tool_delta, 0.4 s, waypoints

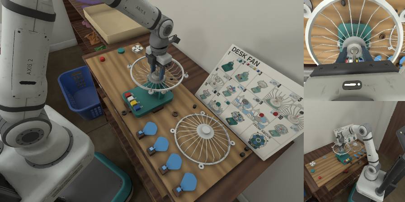R 40 511 568, 0 100 0, 64 0 -76, 45. Base. Camera 674, 2 78 63, 100 -3 0

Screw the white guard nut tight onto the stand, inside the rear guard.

R500499500500499597498 B500500500
